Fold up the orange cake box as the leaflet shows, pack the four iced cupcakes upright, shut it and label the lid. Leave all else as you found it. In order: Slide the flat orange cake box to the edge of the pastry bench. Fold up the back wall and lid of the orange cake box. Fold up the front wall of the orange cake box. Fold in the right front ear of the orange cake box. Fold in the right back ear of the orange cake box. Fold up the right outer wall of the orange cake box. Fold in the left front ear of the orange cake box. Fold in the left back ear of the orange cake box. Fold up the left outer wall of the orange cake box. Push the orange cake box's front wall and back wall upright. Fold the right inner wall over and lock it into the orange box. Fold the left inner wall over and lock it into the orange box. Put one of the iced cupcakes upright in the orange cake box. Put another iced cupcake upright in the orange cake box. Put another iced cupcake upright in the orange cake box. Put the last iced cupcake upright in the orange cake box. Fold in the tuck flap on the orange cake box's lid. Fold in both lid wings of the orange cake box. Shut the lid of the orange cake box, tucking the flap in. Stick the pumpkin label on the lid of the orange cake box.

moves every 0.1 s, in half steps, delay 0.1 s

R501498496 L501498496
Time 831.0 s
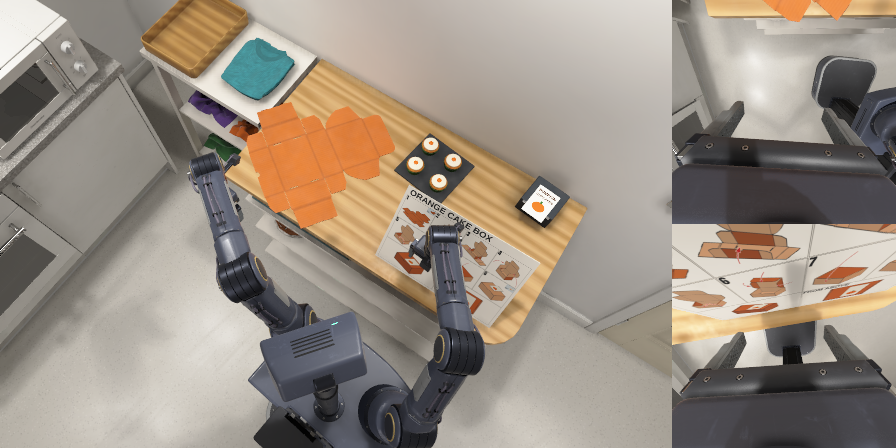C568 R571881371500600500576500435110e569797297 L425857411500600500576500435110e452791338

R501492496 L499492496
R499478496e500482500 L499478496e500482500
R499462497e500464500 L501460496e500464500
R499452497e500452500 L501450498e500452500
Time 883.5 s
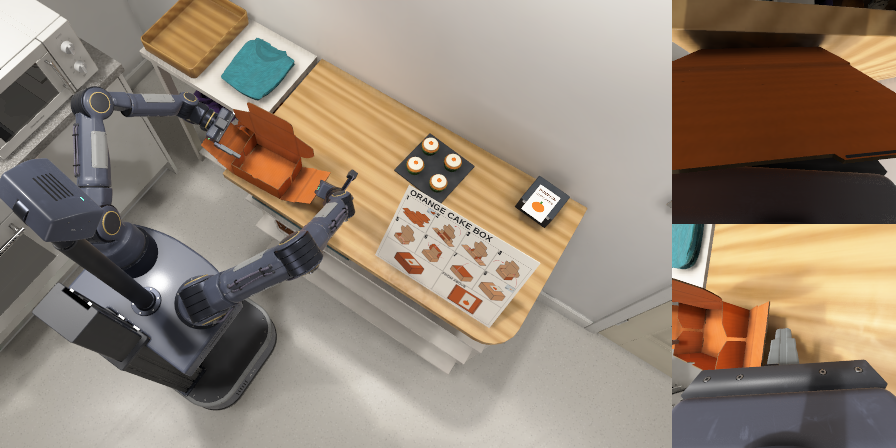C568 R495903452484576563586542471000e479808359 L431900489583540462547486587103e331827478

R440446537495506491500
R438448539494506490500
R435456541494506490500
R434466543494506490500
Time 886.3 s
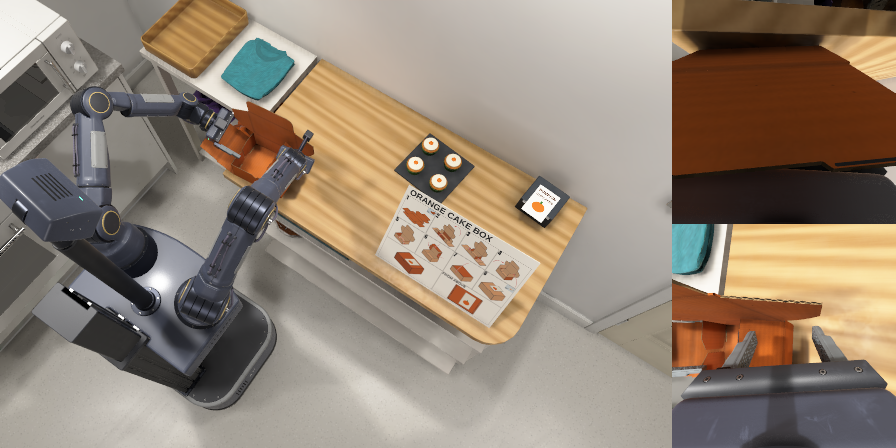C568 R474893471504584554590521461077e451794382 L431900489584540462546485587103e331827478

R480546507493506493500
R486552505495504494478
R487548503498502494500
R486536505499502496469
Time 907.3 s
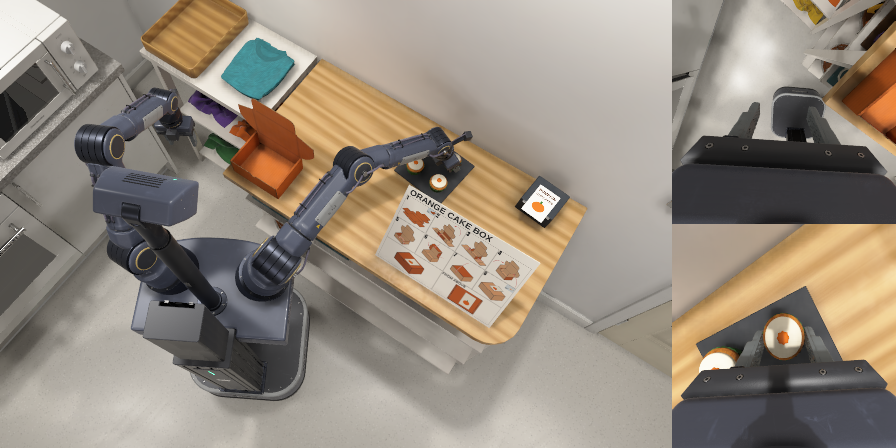C568 R605912476539590518542500409055e516833430 L380889483500600500600500492066e362786420

R461408488502496498497
R424432479502490498496
R394468473500486500508
R381486470498486502508
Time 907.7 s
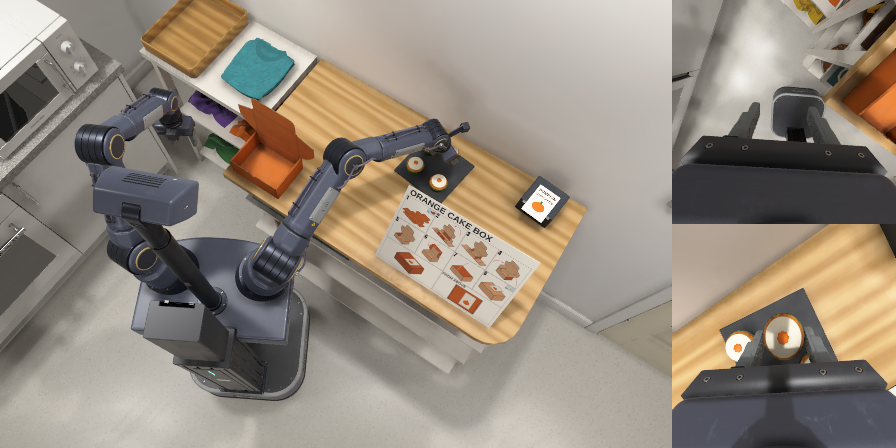C568 R595897473540589521546500411053e504813427 L380889483500600500600500492066e362786420

R383494468498488502500
R383496470500486500508
R381496470500486500500
R381496470498486500500
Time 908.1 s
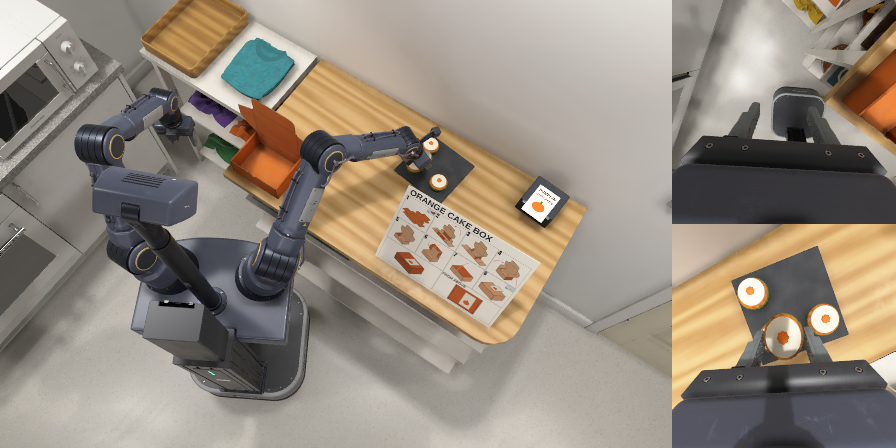C568 R571896467537589525554500416053e492797419 L380889483500600500600500492066e362786420

R381494468498486500500
R383494470500486500500e439456462
R381496468500486500500e438460460
R381496468500488500500
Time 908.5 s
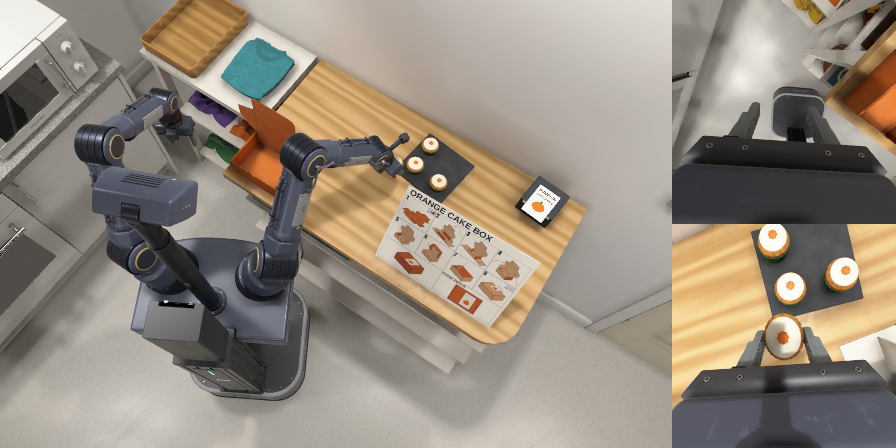C568 R547895461535589528563500422052e480787410 L380889483500600500600500492066e362786420

R383494470498488500500
R384494472498486502500
R381496470500486502500
R383496470500486500500
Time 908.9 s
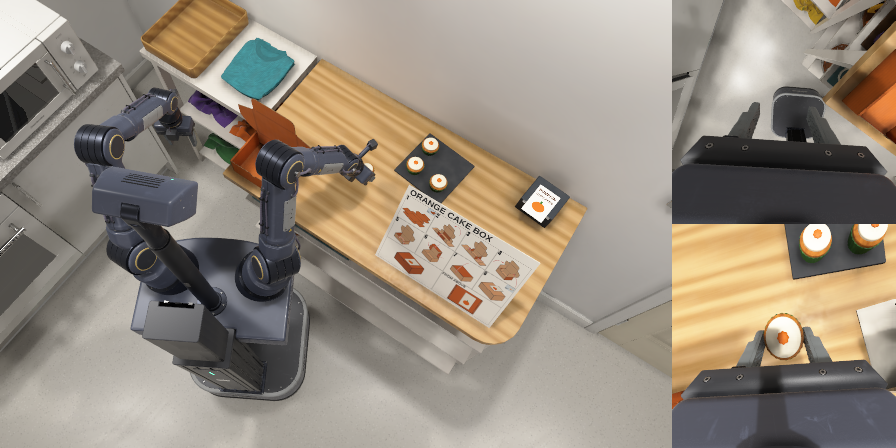C568 R524894455532590531570500428052e467781400 L380889483500600500600500492066e362786421

R382494474500486500500
R380494483500486500500
R384496500500488500500
R387498526500490500500
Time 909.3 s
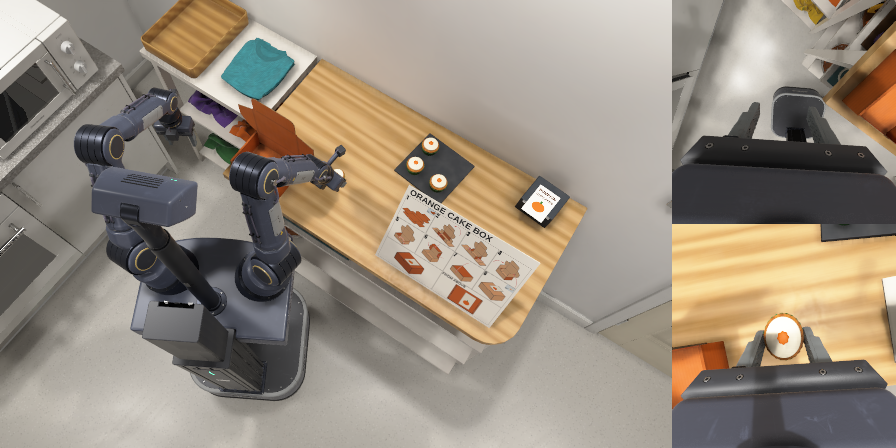C568 R500894451529590534576500435052e451779393 L380889483500600500600500492066e362786421

R394498549
R401500564500496502500
R404500569500494502500
R405500573
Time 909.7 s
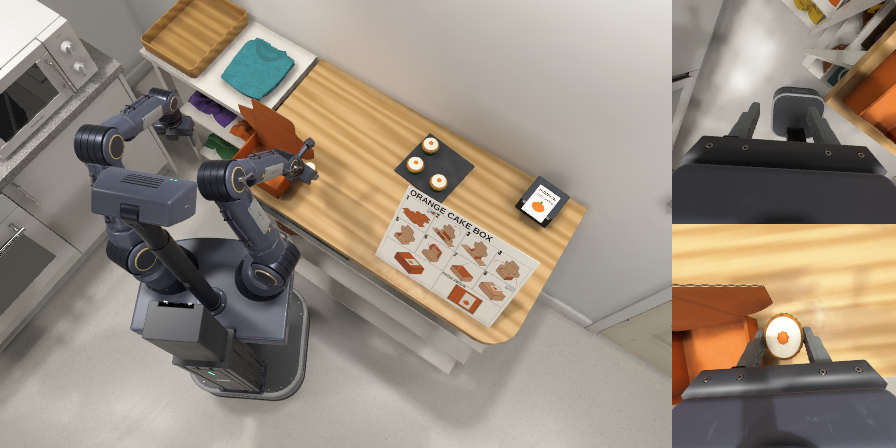C568 R478894461527590535578500438052e433785395 L380889483500600500600500492066e362786421

R405498573500496500500
R405500573500496500500
R407500573500494500500e437548522
R411500570e446548524
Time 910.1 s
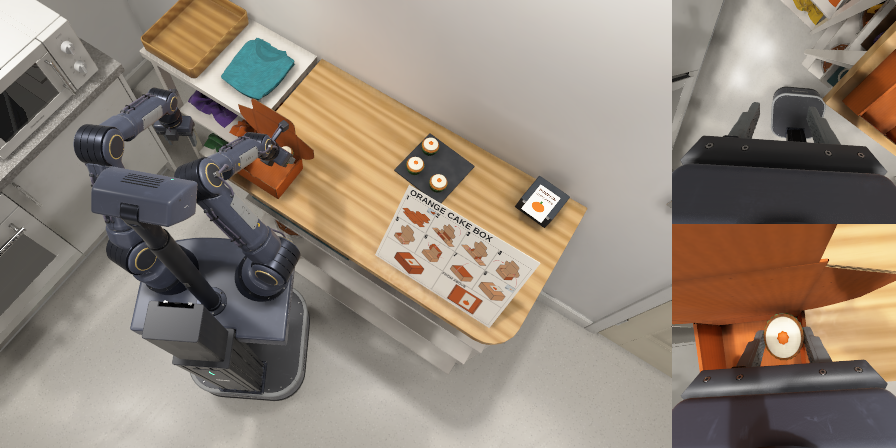C568 R459894477527590535580499440052e418794399 L380889483500600500600500492066e362786420

R423498559502496502500e457540521
R445498540
R470498523
hold
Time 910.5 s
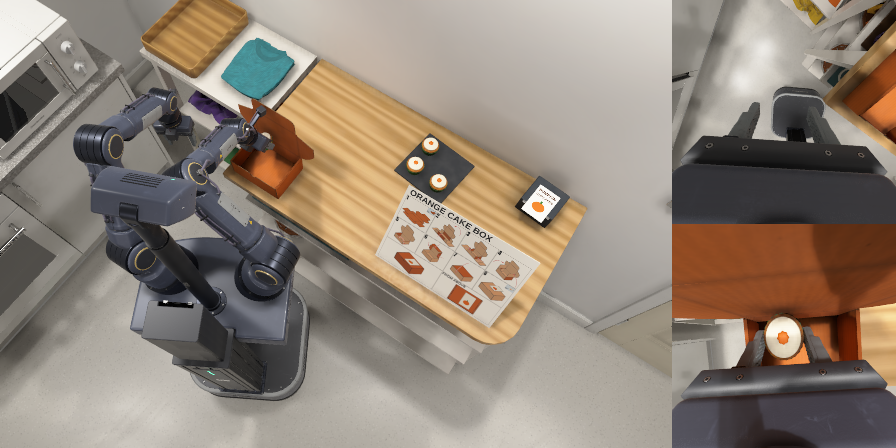C568 R444894488526590536581500442052e411800402 L380889483500600500600500492066e362786421

hold
hold
hold
hold
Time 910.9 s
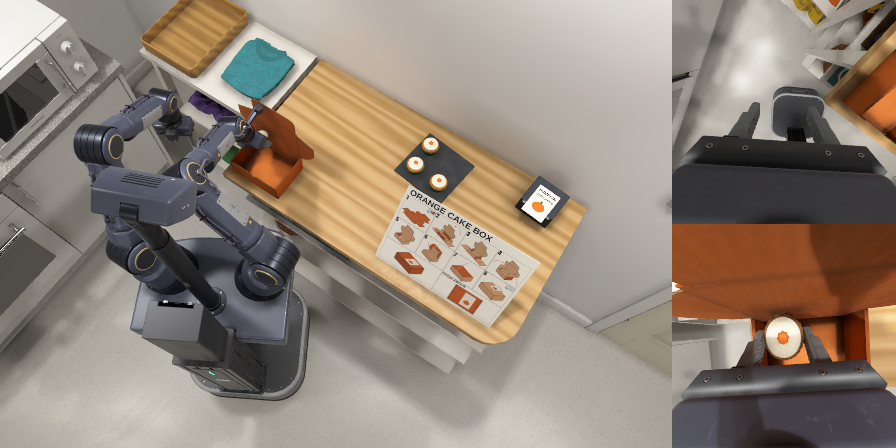C568 R444894488525590536582500442052e412800402 L380889483500600500600500492066e362786421

R504498499
hold
hold
hold
R501528496
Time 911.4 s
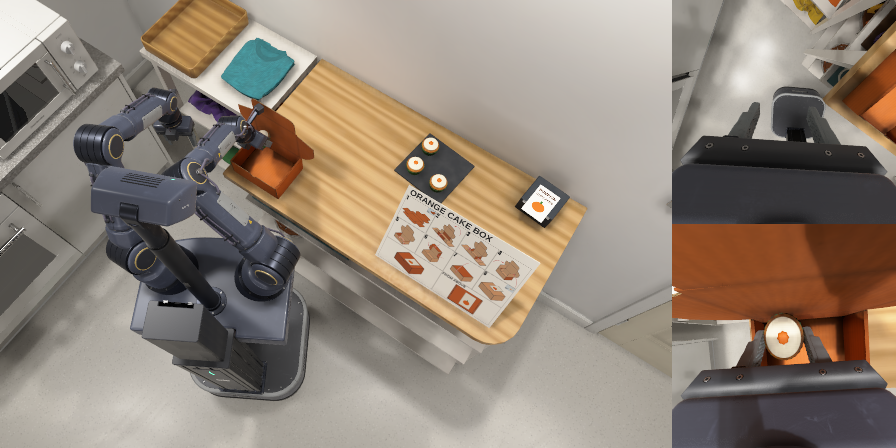C568 R444894489525590536582500442052e412800403 L380889483500600500600500492066e362786421

R501558496
R501576496
R500574498
R500564498
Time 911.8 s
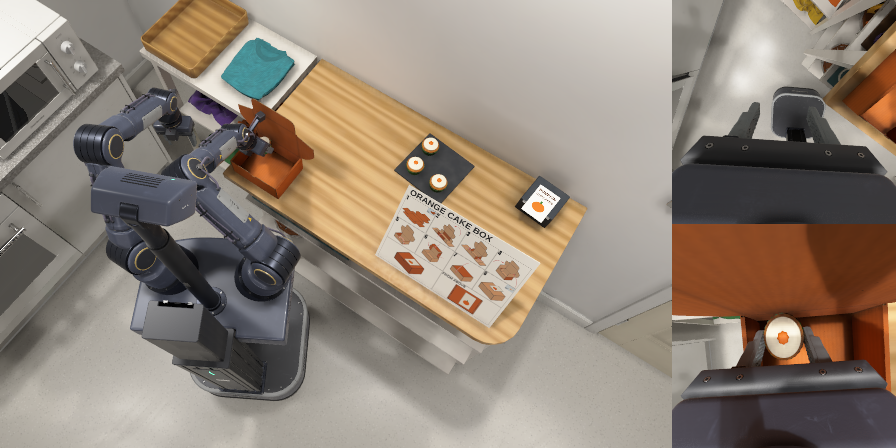C568 R444908488526590536581500442052e410805409 L380889483500600500600500492066e362786421

R502552498
R502536498
R502522498500500500513
hold
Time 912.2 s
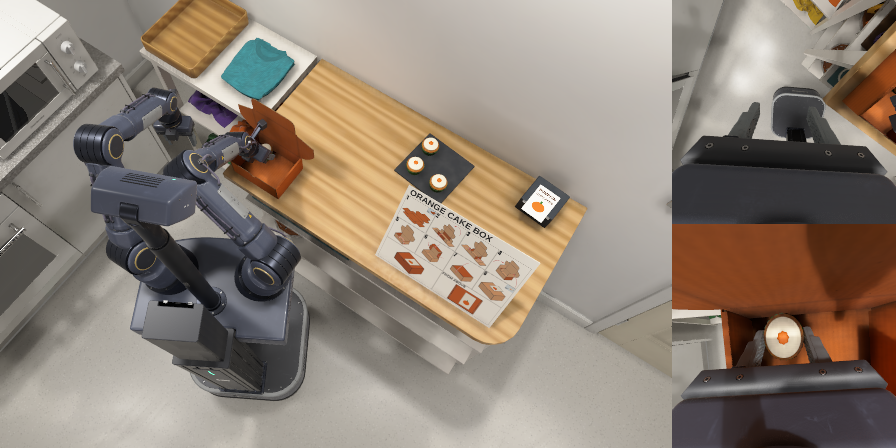C568 R444916488526590536581500442052e410809413 L380889483500600500600500492066e362786420

hold
hold
R502500498
hold
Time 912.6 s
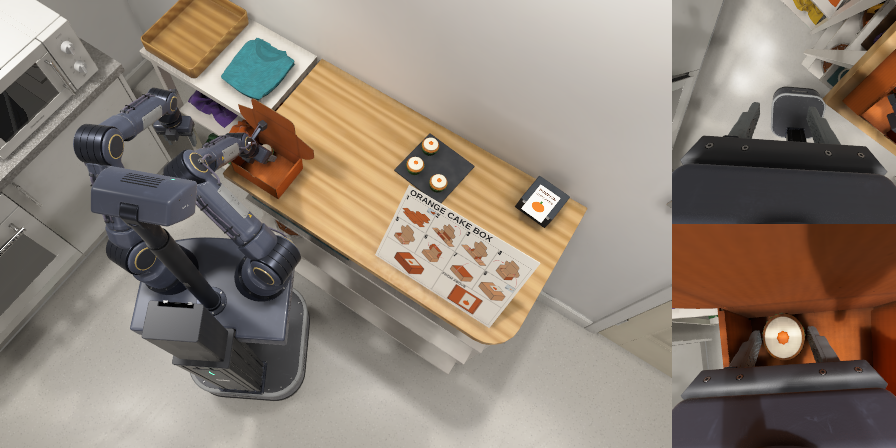C568 R444917488526590536582500442065e410810414 L380889483500600500600500492066e362786421

hold
hold
R499440494
R501388487
R527378466
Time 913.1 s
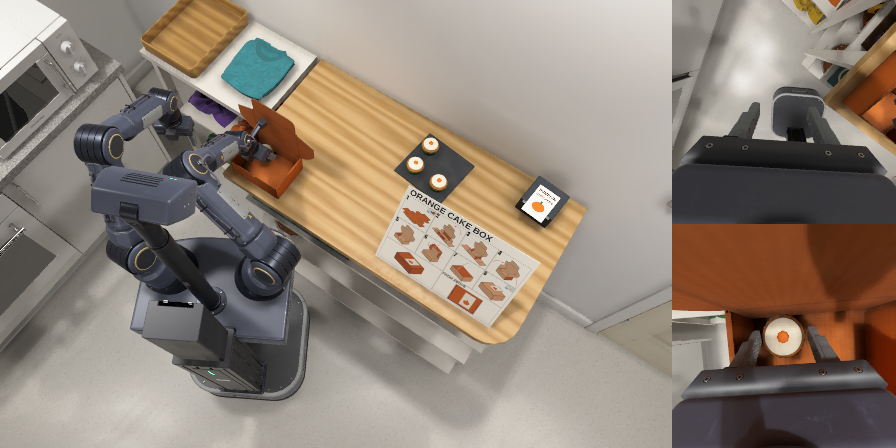C568 R444906487526590536582500442065e411804407 L380889483500600500600500492066e362786421

R564412444500502500505e539436441
R593452427498504500500
R609480418
R618494410500504500500
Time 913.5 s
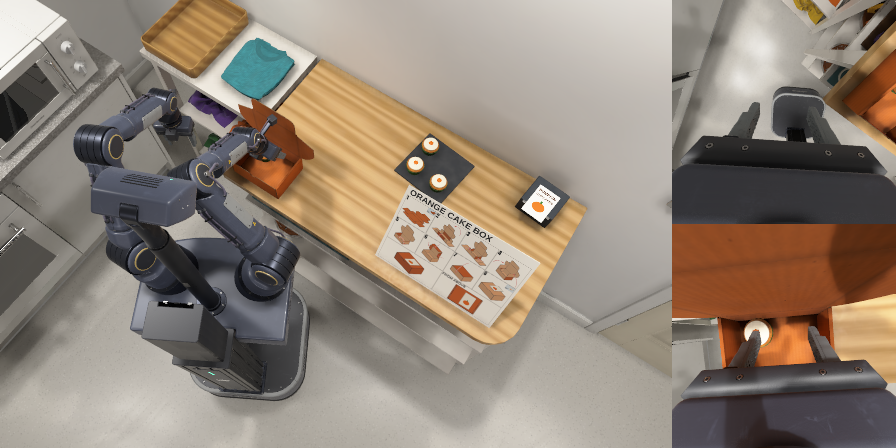C568 R461894474526590535581500441070e422791398 L380889483500600500600500492066e362786421

R616498412500504500500
R618498410500506498500
R621498413
R625498435500506500500
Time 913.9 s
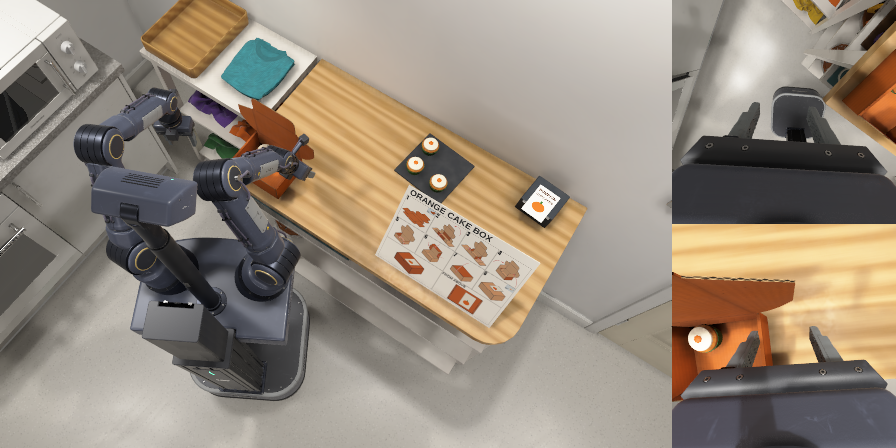C568 R485893456527590535579500439070e442781393 L380889483500600500600500492066e362786421

R630500466500506500500
R635500508500508498500
R633500539500508498500
R633500558500510498500
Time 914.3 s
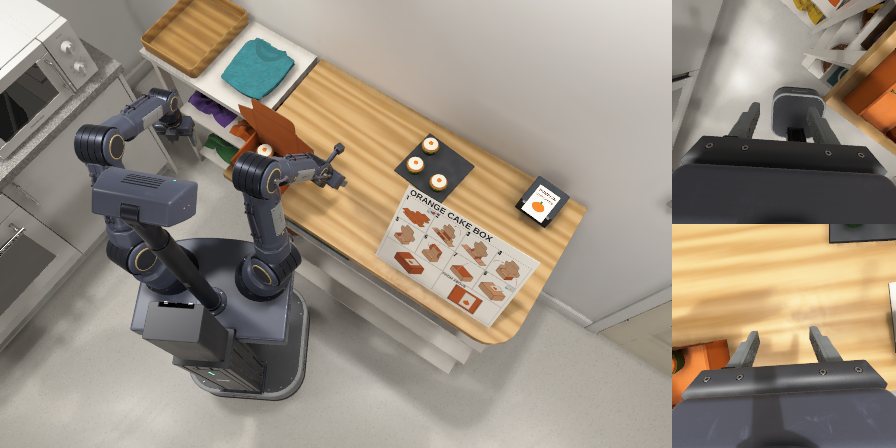C568 R511894456528590533576500435070e464780398 L380889483500600500600500492066e362786421

R634502562500510500500
R632502562500508500500
R632500562502508500500
R632500562502508498500e563556566
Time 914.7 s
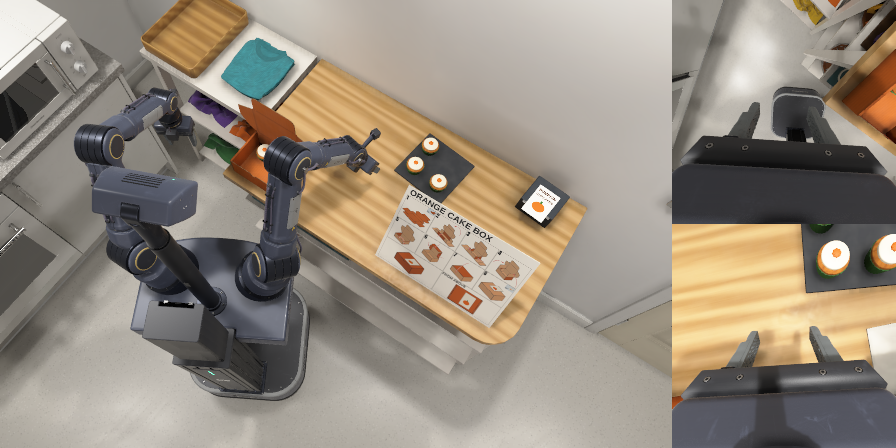C568 R539894469530590531572500431070e480788411 L380889483500600500600500492066e362786420

R627502561502508500500e559564567
R625502561500508500500e561572567
R630502562500508500500e567582564
R625506561502508500500
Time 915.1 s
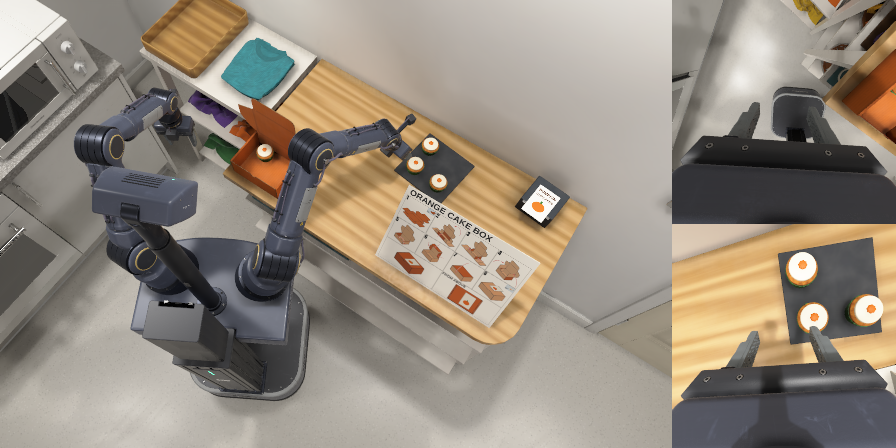C568 R566895481532590529568500426070e493802424 L380889483500600500600500492066e362786420

R619510559502508500500
R599520551502506500500
R569528538502504498500
R536520523
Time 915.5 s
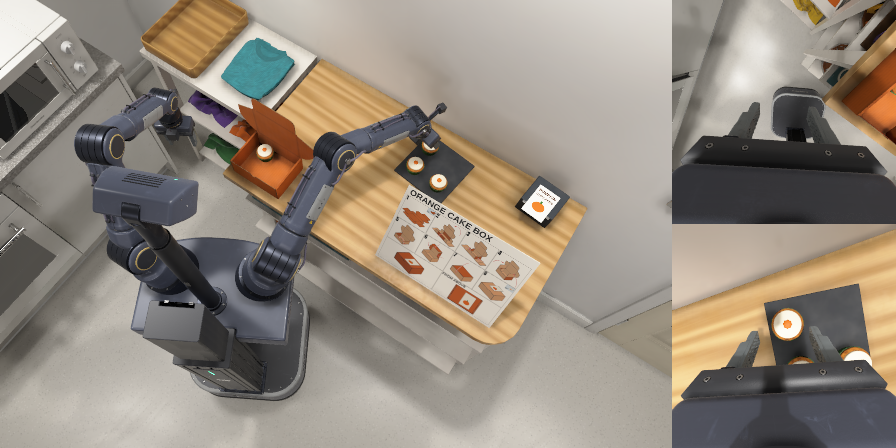C568 R587899491533590528565500424070e506821432 L380889483500600500600500492066e362786420

R510506510
hold
R496498499
hold
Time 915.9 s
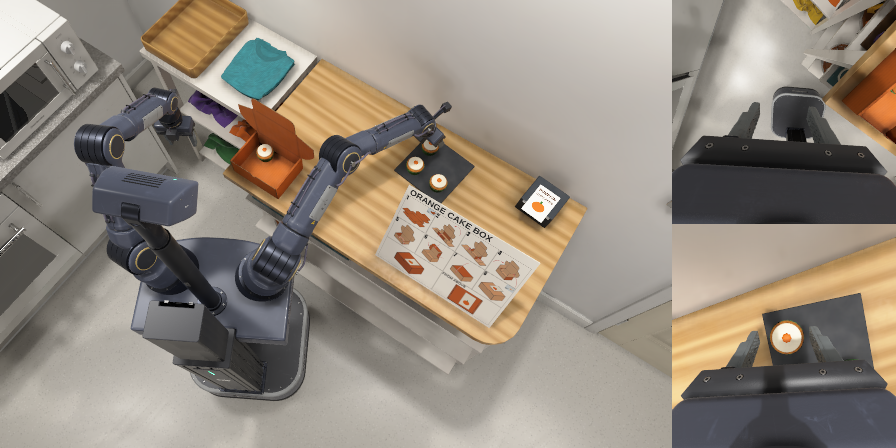C568 R588900493534590528564500423070e507824432 L380889483500600500600500492066e362786420

hold
R496496499
R494496499
hold
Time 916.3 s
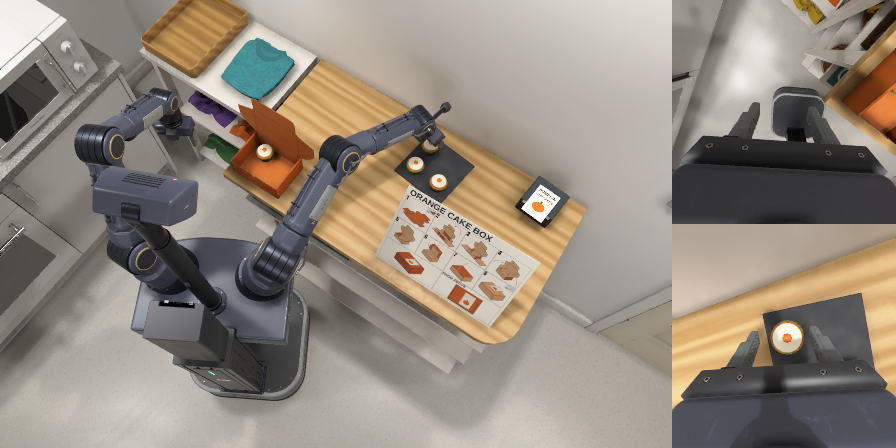C568 R588901493534590528564500423070e507824432 L380889483500600500600500492066e362786420

hold
hold
R496528493500502500497
R498558488500502500496
R498574490
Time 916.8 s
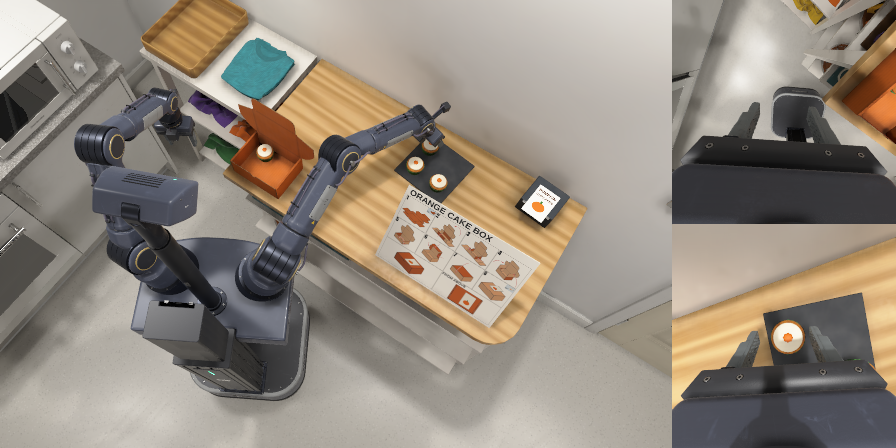C568 R587904492534590528564500423068e508826433 L380889483500600500600500492066e362786420

R499560496500500500497
R496534499
R498510498
R497498497
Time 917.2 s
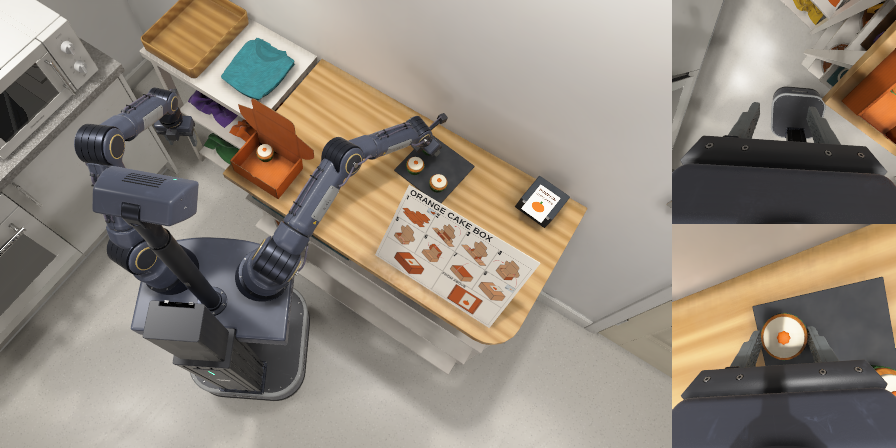C568 R588915492534590528564500423063e509830434 L380889483500600500600500492066e362786420

R497498497500500500497
R498496498500500500496
hold
hold
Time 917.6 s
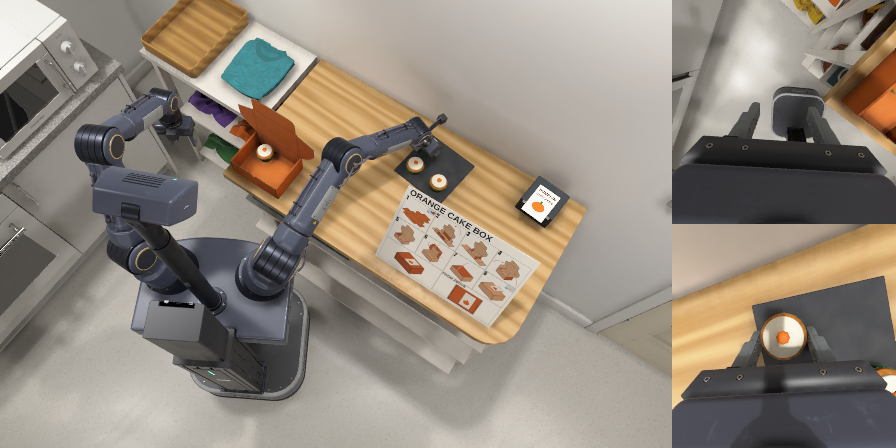C568 R588915492534590528564500423060e509830434 L380889483500600500600500492066e362786420

R498496498500500500497
hold
hold
hold
R497498497502500500497
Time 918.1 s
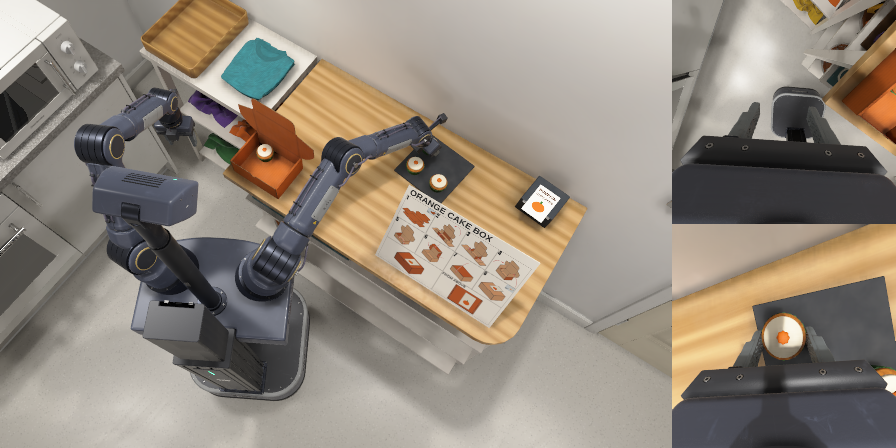C568 R587915492534590528564500423058e509830434 L380889483500600500600500492066e362786420

R497488497
R498474498
R493444497
R486410493500498500497
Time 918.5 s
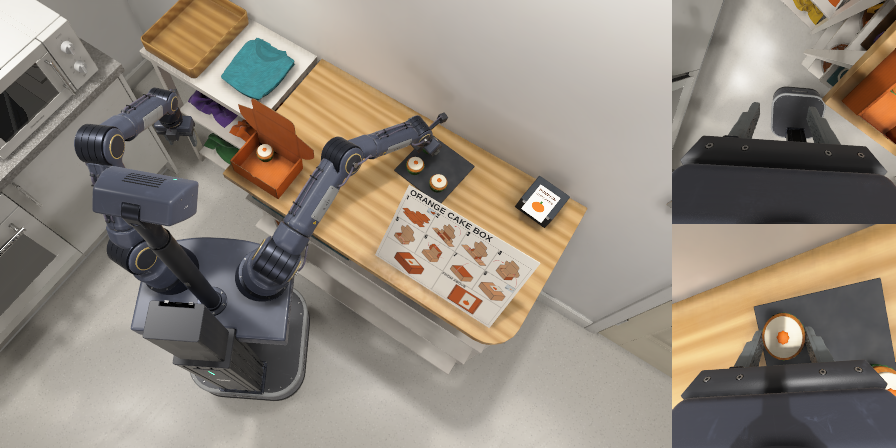C568 R587910492534590528564500423056e508827433 L380889483500600500600500492066e362786420

R461406480
R427434462500494500500e442410476
R398468452500492500500e432406469
R388486446500490500500
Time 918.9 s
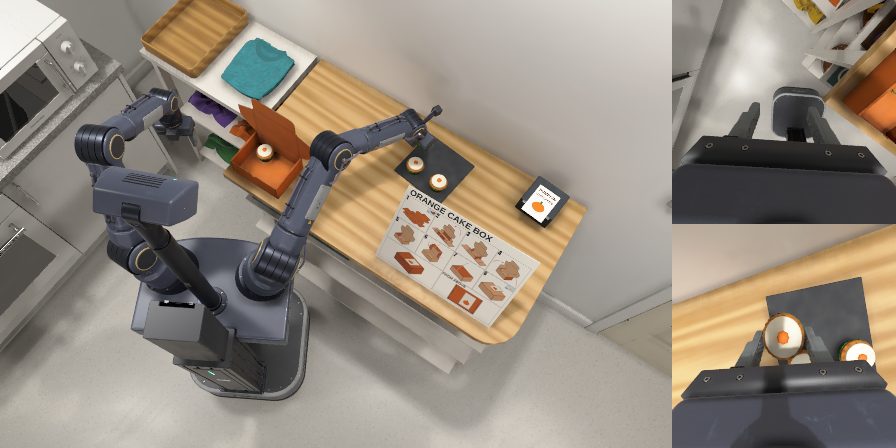C568 R575897486533590530566501425054e498809428 L380889483500600500600500492066e362786420

R386492444498492500497
R386494444498492500496
R387494448500492500508
R386494446500490500508
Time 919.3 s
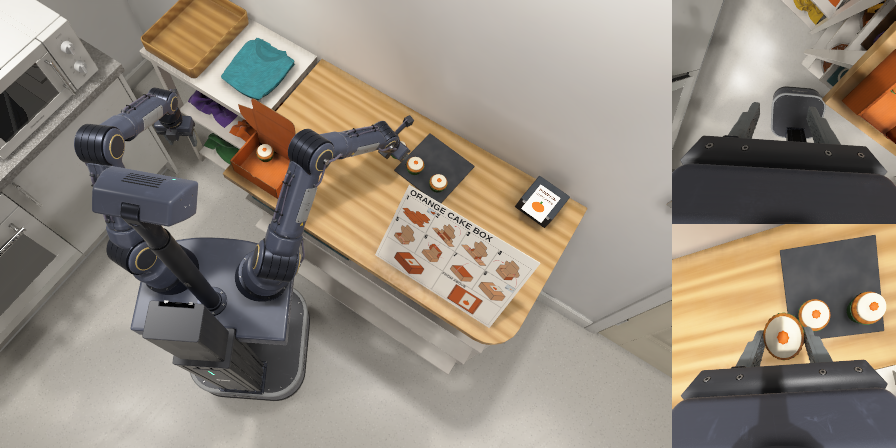C568 R551895475531590532571500430053e486793417 L380889483500600500600500492066e362786421

R390494446498492500500
R388494446498492500508
R388496446500492500500
R388496446500492500500
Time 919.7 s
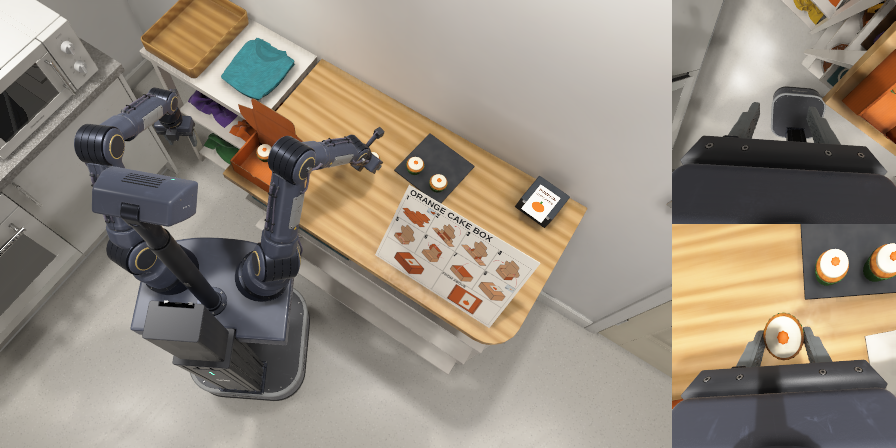C568 R529895464529590533575500434052e476784406 L380889483500600500600500492066e362786421

R391494448500492500500
R386494446498490500500
R384494453500490500500
R382496466500492500500
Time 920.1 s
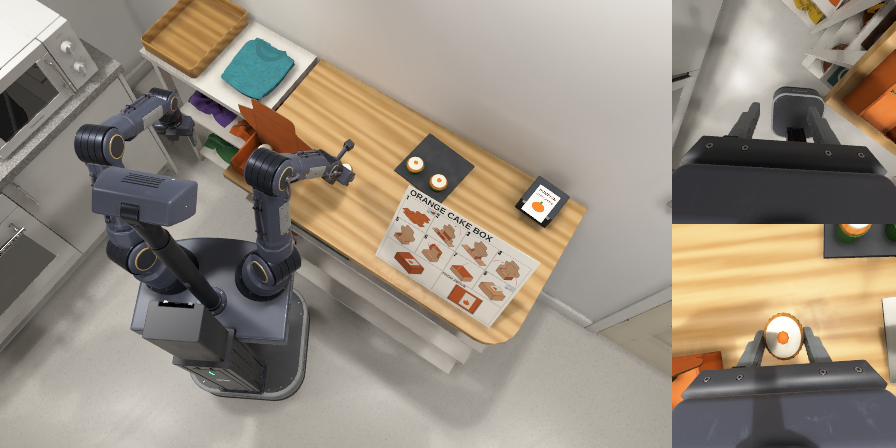C568 R506894454527590535579500439052e462779395 L380889483500600500600500492066e362786421

R384496492500494500500
R387498528
R396498557500496500500
R401500572e405534526
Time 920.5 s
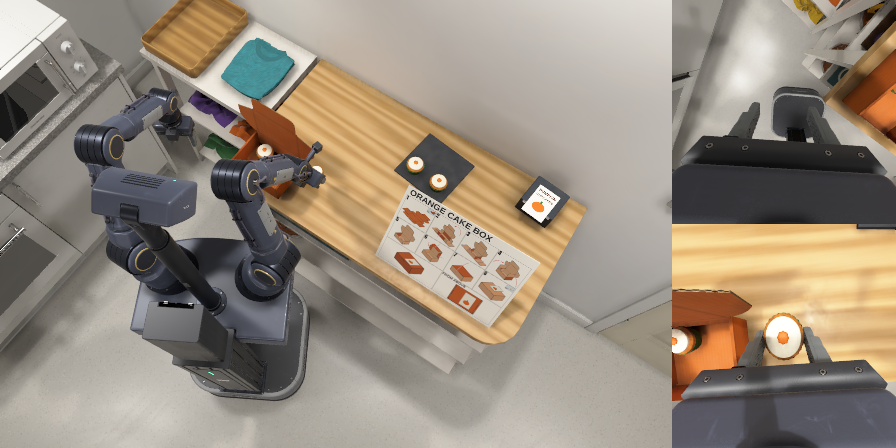C568 R483894458527590536581499441052e442781393 L380889483500600500600500492066e362786421

R406500575
R404500578
R416500567500498502500
R437500550
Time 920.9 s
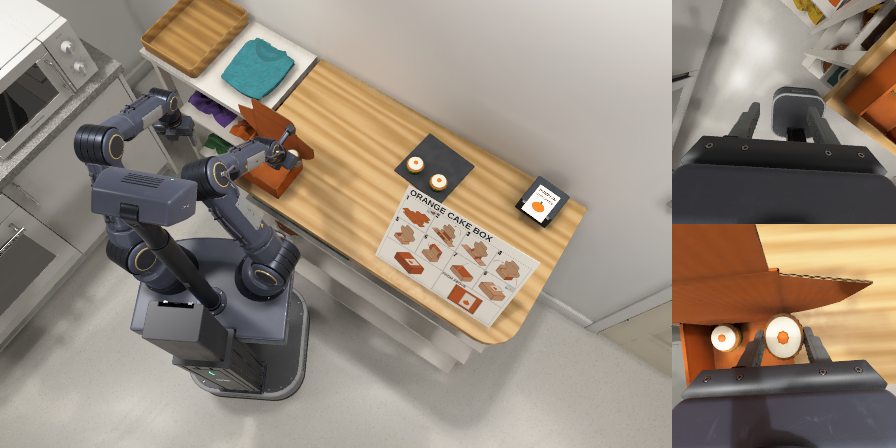C568 R465894473526590536581499442052e425790398 L380889483500600500600500492066e362786421

R463500528
R484498512
hold
hold
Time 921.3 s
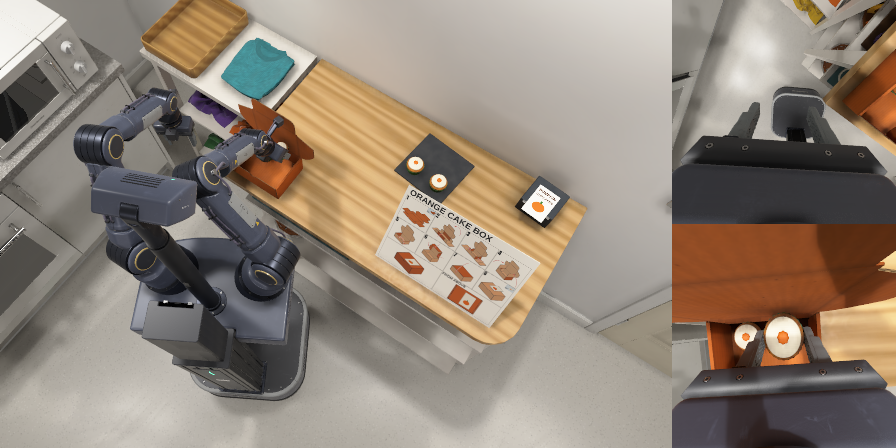C568 R459894477525590536582500442052e422792399 L380889483500600500600500492066e362786420

hold
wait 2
R505498497
hold
hold
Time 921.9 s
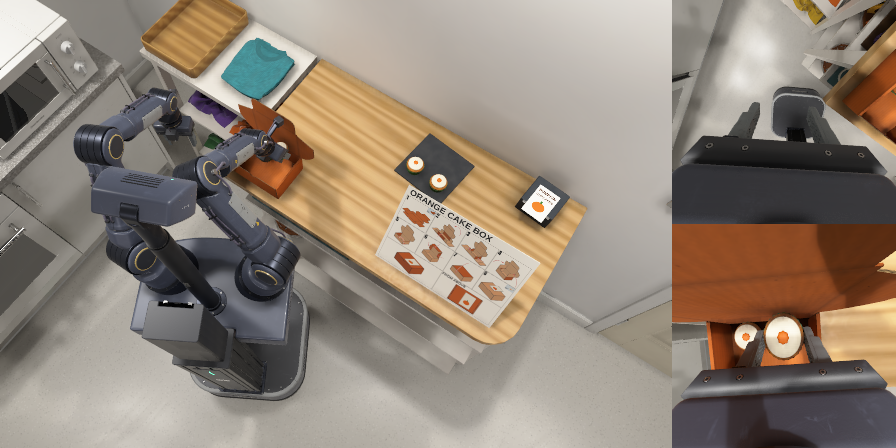C568 R460894477525590536582500442052e422791400 L380889483500600500600500492066e362786421

hold
R502528500
R502558500
R502576500
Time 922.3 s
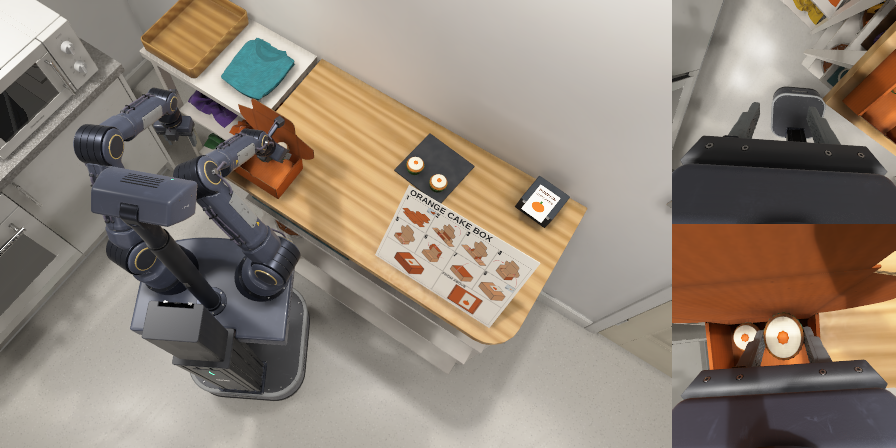C568 R460898477526590536582500442052e422793404 L380889483500600500600500492066e362786421

R500572498
R501566496
R501550496
R501536496
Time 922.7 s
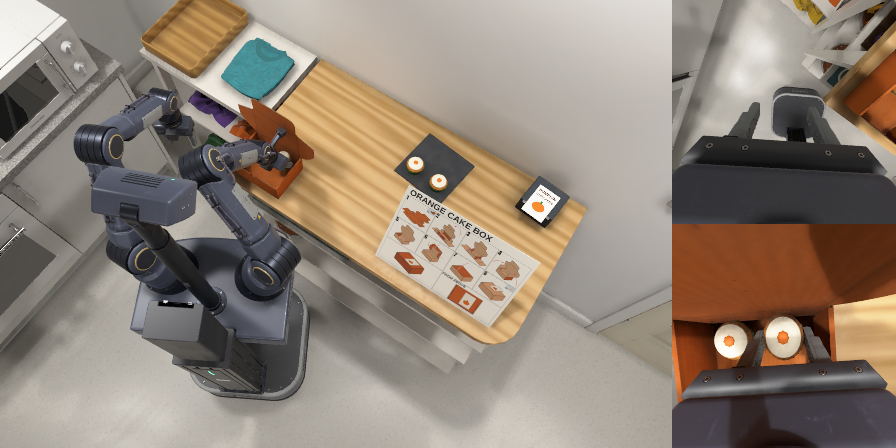C568 R460912477526590536582500442052e423799413 L380889483500600500600500492066e362786420

R500522498500500500513
R500510498
hold
hold
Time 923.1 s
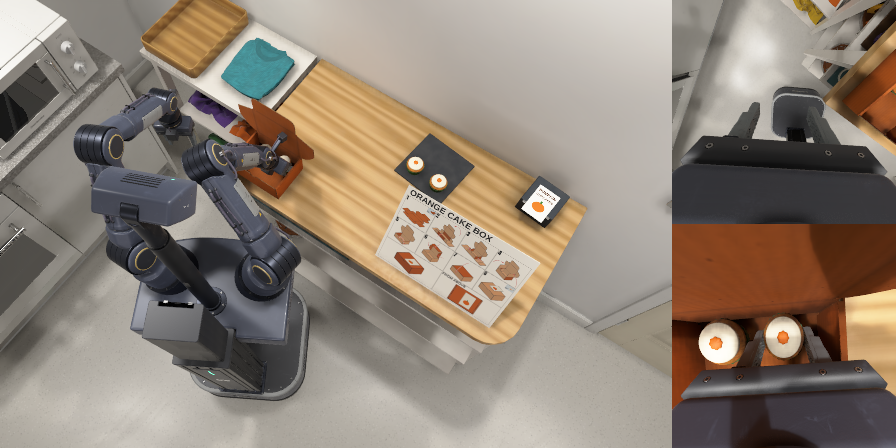C568 R460917477526590536582500442054e423800416 L380889483500600500600500492066e362786420

hold
hold
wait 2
R499444496
R502392489500502500500
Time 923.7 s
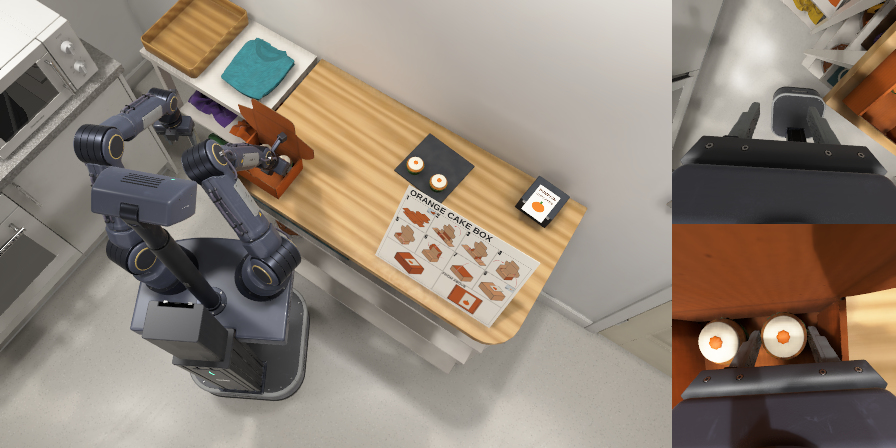C568 R460916477526590536582500442065e423799413 L380889483500600500600500492066e362786420

R522380469500504502500
R553408450498508502506
R584446433498512502500
R601476419498514502500
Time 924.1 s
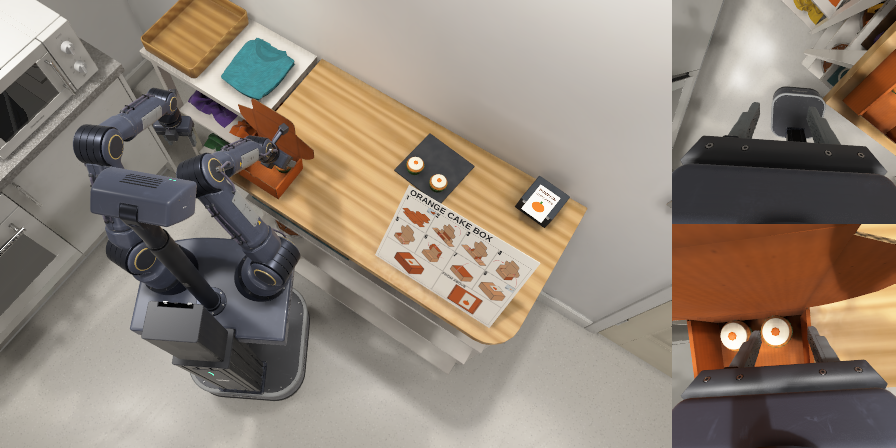C568 R467895470526590535580501439065e429787397 L380889483500600500600500492066e362786421

R607494414498514502500
R613498415498516502500
R616500430498518502500
R626500447498524502500
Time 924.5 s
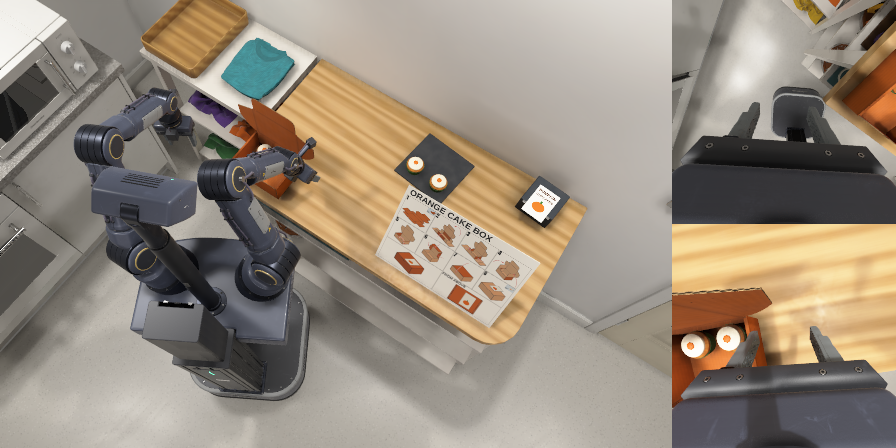C568 R489893454527591531573502432071e446780393 L380889483500600500600500492066e362786421

R632500474497530503500
R636500496497534505500
R637502508497536505500e564524570
R637502510497536507500e562532573
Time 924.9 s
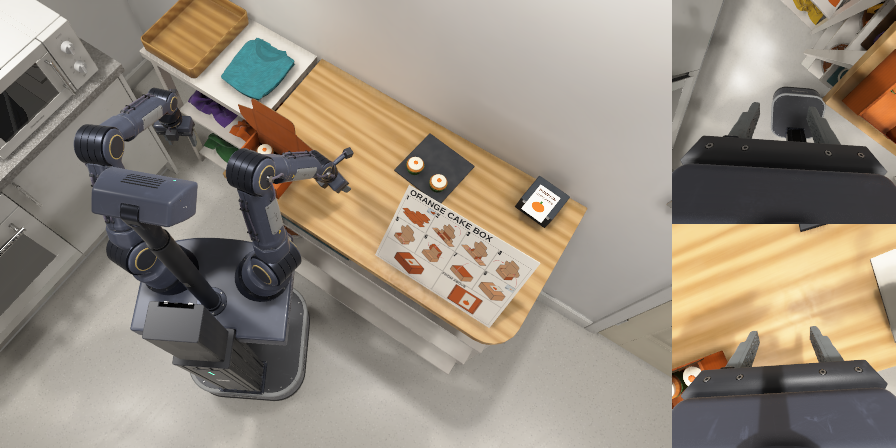C568 R516894450529593524557503418071e461782403 L380889483500600500600500492066e362786421

R635502510497534507500
R637500510497536507500
R639500507497536505500
R637502508497536505500
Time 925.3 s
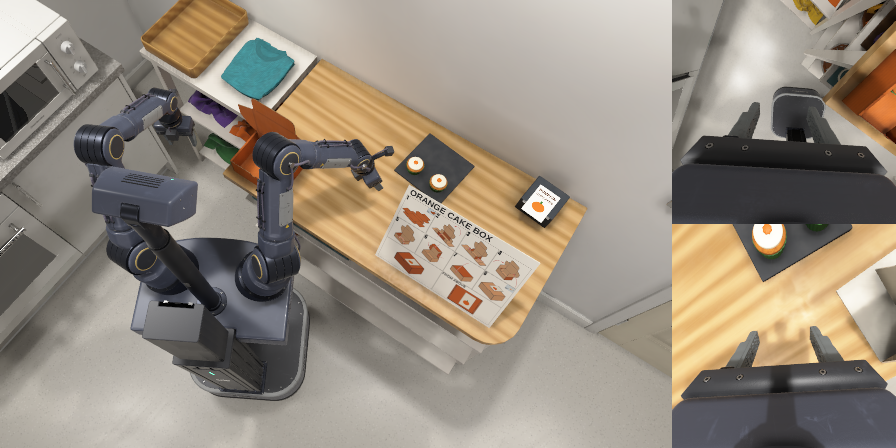C568 R543895452529595514534503406071e474791417 L380889483500600500600500492066e362786420

R637502508497536507500
R637502510497536507500
R637504510497536505500
R631512509499536504500
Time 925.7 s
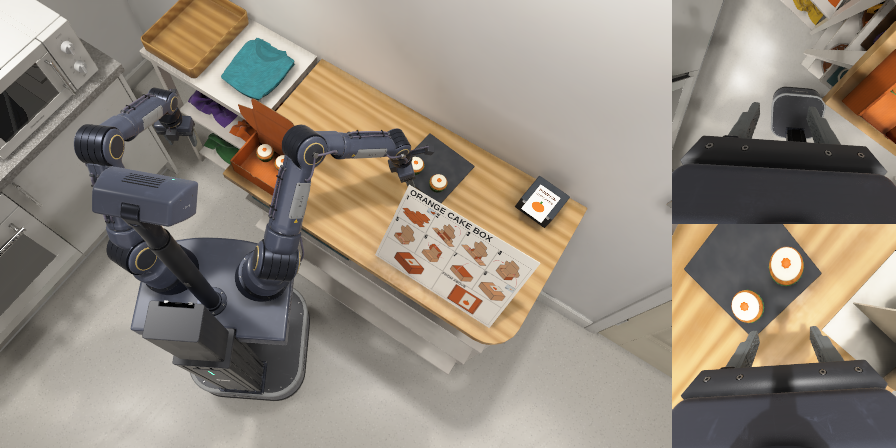C568 R571895454527596504509501400071e492807429 L380889483500600500600500492066e362786420

R604522507499528504500
R570526504500520502500
R535516501500510500500
R510504500
